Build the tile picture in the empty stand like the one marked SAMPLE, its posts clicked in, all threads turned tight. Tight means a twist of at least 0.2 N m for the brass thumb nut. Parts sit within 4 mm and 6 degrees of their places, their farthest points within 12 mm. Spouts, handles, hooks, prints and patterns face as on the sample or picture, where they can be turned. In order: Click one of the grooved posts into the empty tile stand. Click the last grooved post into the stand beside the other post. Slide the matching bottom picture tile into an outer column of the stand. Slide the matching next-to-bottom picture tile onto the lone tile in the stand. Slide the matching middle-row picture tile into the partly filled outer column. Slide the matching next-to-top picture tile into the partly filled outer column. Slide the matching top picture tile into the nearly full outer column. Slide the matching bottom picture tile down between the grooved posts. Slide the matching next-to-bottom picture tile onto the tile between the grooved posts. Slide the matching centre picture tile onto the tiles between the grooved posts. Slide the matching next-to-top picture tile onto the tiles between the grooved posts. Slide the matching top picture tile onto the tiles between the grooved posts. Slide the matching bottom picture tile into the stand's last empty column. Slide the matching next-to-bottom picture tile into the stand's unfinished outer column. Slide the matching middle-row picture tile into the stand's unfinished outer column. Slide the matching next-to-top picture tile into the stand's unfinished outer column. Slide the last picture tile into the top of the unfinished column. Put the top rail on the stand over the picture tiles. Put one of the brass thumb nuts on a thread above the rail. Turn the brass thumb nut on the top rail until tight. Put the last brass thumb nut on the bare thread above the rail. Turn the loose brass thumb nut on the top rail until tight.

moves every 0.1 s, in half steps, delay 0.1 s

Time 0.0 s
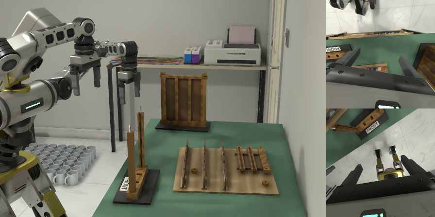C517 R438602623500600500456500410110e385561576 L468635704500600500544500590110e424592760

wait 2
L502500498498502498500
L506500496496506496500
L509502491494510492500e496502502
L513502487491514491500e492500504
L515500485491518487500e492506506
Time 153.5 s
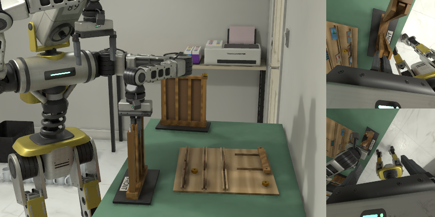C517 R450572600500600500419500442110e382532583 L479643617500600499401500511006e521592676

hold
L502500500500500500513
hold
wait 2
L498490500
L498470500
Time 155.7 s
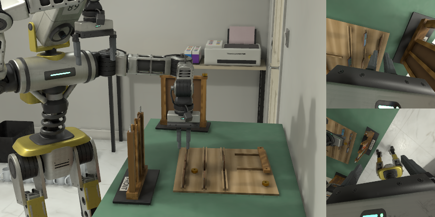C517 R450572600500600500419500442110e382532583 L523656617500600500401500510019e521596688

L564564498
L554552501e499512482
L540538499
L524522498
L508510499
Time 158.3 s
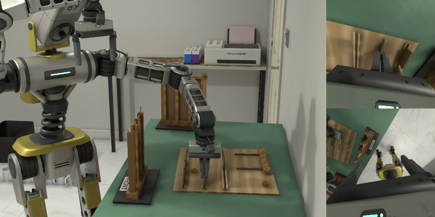C517 R450572600500600500419500442110e382532583 L539682616500600500400500510005e520605682

L500500500500500500506
hold
hold
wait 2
L500476500
L498450500
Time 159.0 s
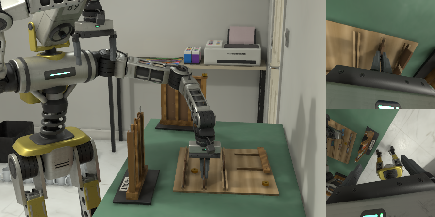C517 R450572600500600500419500442110e382532583 L539682616500600500400500510006e520605682

L492424501
L480412499
L456410501
L434416500
L424420501
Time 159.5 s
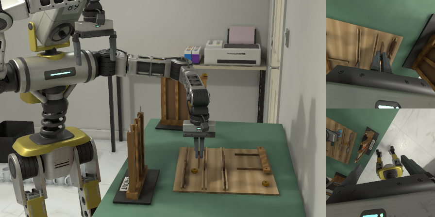C517 R450572600500600500419500442110e382532583 L534663616500600500400500510006e521598686

L420422501
L420422501500502500500e502470500
L420422501e502470494
L420422501e499470484
L420422501
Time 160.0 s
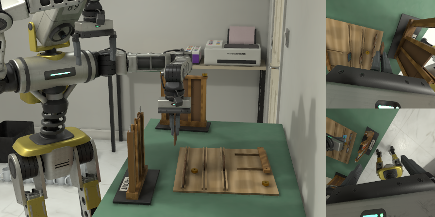C517 R450572600500600500419500442110e382532583 L511639616501600499401501510006e521591688

L420424501
L418428501
L414444501
L414462499
L430482500502502502500
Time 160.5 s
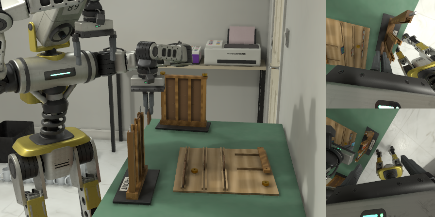C517 R450572600500600500419500442110e382532583 L491622617501600499401501510006e521583680

L450494501
L474500500
hold
L500500500
hold
hold
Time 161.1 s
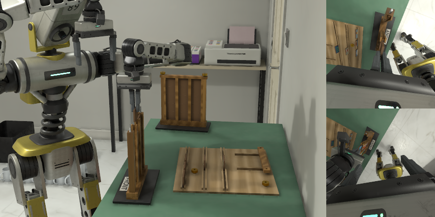C517 R450572600500600500419500442110e382532583 L479619617500600500401500511006e520580674

L498510498498500500508
L498520498
L498524500
L500528500
L500536500
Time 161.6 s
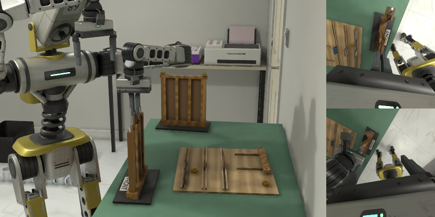C517 R450572600500600500419500442110e382532583 L479623617500600499401500511006e520582674

L500544500
L500538500
L500528500
L500514500
L500504500
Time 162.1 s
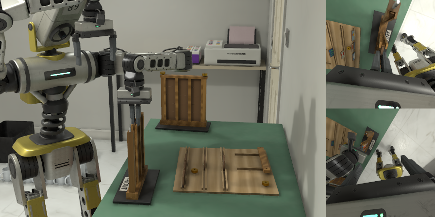C517 R450572600500600500419500442110e382532583 L479632617500600500401500511006e520587675

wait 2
L500502500500500500513
hold
L500500500
hold
L500488500
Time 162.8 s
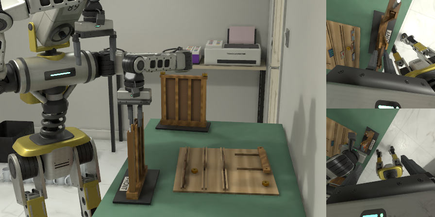C517 R450572600500600500419500442110e382532583 L479633617500600500401500511019e520587675

L502468500e498480498
L518460507e501478516
L549468521e505488548
L576488533500498500500
L591506538
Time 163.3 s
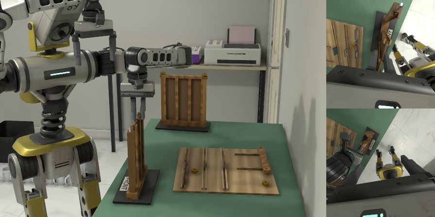C517 R450572600500600500419500442110e382532583 L484626619500600499401500511019e521584680

L591526538
L586542537
L582552535
L580556535
L580558535
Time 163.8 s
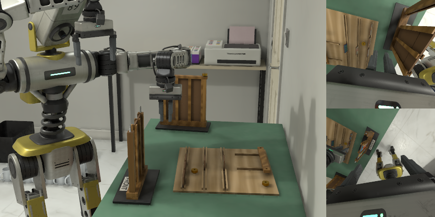C517 R450572600500600500419500442110e382532583 L508634629500600500401500511019e520589699

L580558535
L580558533
L580556533
L580556533500498498500
L580556533
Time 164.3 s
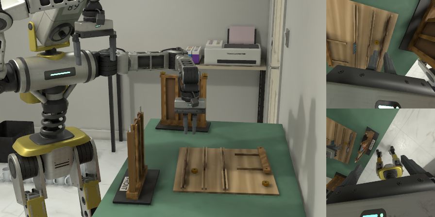C517 R450572600500600500419500442110e382532583 L530649638500600500401500511019e518593709

L580556533
L580556535
L576556533
L572552530e505508484
L560542524e507504480
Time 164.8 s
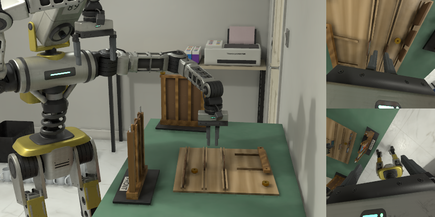C517 R450572600500600500419500442110e382532583 L551665648500600500400500510019e517596710

L545530517
L527518510
L510508505
hold
hold
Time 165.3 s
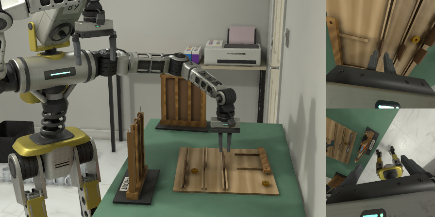C517 R450572600500600500419500442110e382532583 L562672652500600500400501510019e518597706

hold
hold
L498516498
L498532496502500502500
L498544498
L500546498
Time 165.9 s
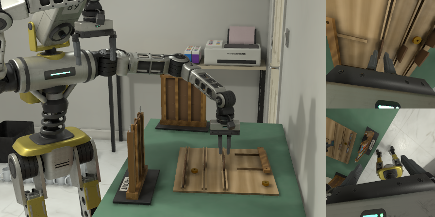C517 R450572600500600500419500442110e382532583 L562676652500600500400500510019e519598705

L500540500
L500530500
L500518500
hold
hold
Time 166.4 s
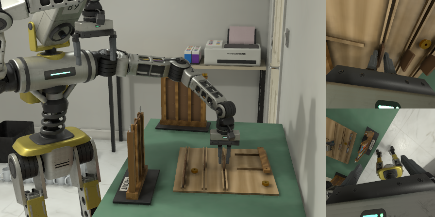C517 R450572600500600500419500442110e382532583 L561685652500600501400500510019e519602702

L500498500500500500496
hold
L500500500500500500496
L500500500
L500500500500500500497
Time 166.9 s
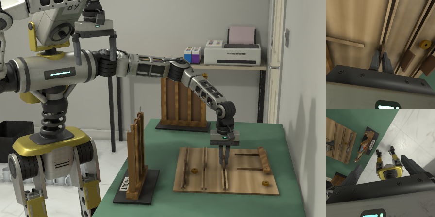C517 R450572600500600500419500442110e382532583 L561685652500600501400500510011e519602702

hold
L500500500500500500497
hold
hold
L500500500500500500506
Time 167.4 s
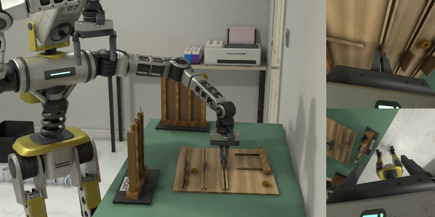C517 R450572600500600500419500442110e382532583 L561685652500600501400500510005e519602702

hold
hold
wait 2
L500478500
L498454500
L492428497
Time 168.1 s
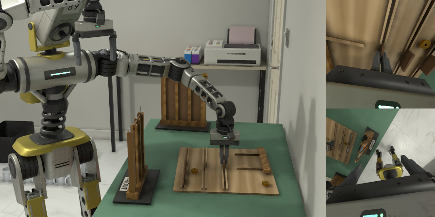C517 R451572600500600500419500442110e382532583 L561683652500600501400500510006e519601703

L481416489
L458422475
L435434460
L423442455
L421444453
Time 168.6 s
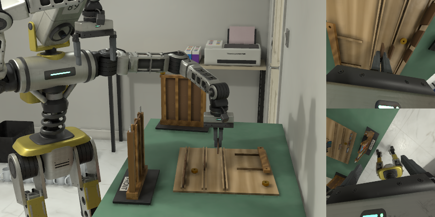C517 R450572600500600500419500442110e382532583 L553664646500600500400500510006e518595708

L421446453
L421444453
L421444453e508484475
L423444453
L423446453500502500500
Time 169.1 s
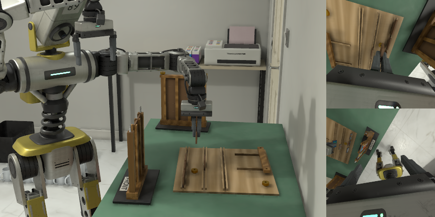C517 R450572600500600500419500442110e382532583 L531648634500600500400500510006e519592704

L421446453
L421444453
L423444453
L421448451
L419452451e497470428
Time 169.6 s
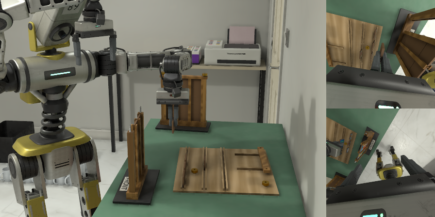C517 R450572600500600500419500442110e382532583 L510633621501600500401501510006e521588691

L417458449e493470422
L415466449
L417478449
L423486453
L440494464
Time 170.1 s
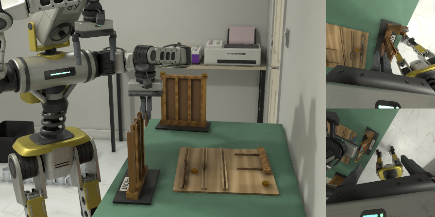C517 R450572600500600500419500442110e382532583 L487623607501600501401501510006e519582669

L458498475
L479500487
hold
hold
hold
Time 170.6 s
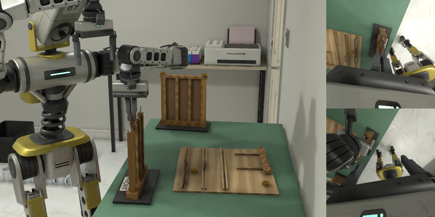C517 R450572600500600500419500442110e382532583 L477622601500600500401500510006e516581660

hold
L500510500500502500508
L502520498
L502528498
L500532500
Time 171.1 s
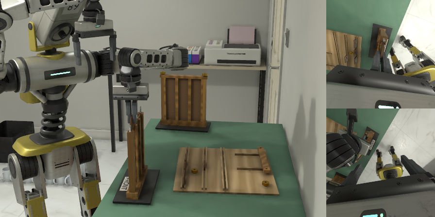C517 R450572600500600500419500442110e382532583 L477625601500600500401500511006e516582660

L500546500
L500560500
L498556500501500508500
L496542500501502516500
L496522500502500526500
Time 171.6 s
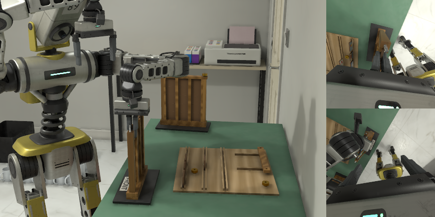C517 R450572600500600500419500442110e382532583 L477638601496600501401496511006e517588661

L494508500502500534508
L494502500504500538508
L494502500505500540508
L494500500505500540508
L496500500505500540508
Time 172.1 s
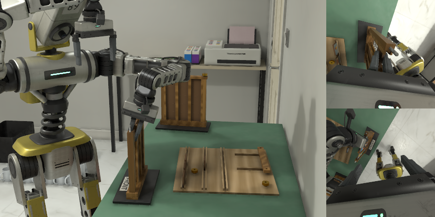C517 R450572600500600500419500442110e382532583 L476639601467594503406467511013e518594666

L496498500505500540508
L496498500505502540508
L496498500505502540508
L498502500504500538508
L498522500504500528508e496524500
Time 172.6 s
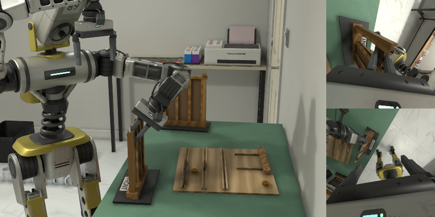C517 R450572600500600500419500442110e382532583 L476638601437578507423437509020e518601668

L498546502503500518508e496524500
L496564502503502510500
L496570500500502504508
L496574500
L496576500
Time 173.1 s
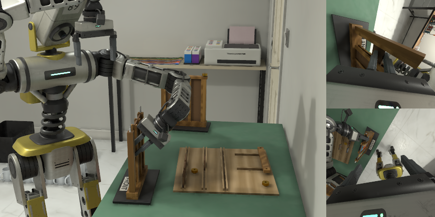C517 R451572600500600500419500442110e382532583 L476652601429570508431429508018e517608668

L496576500
L496574500500500500508
L496564500
L496552500500500502508
L496540500
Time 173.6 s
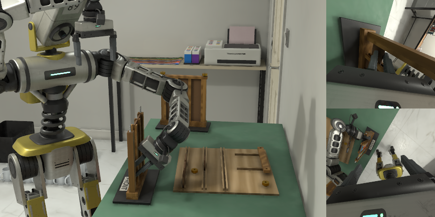C517 R451572600500600500419500442110e382532583 L476671601429570508430429508015e514616667

L494530500500500502508
L494516500
hold
hold
L496510500502502498513
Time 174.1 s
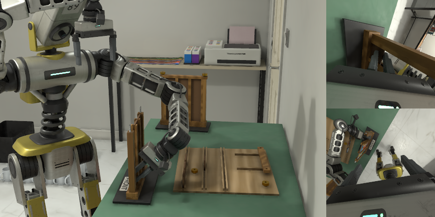C517 R450572600500600500419500442110e382532583 L476675601428569508431428508015e513618666

hold
L496502498500500500500
L500498500
L502494500
L508478499
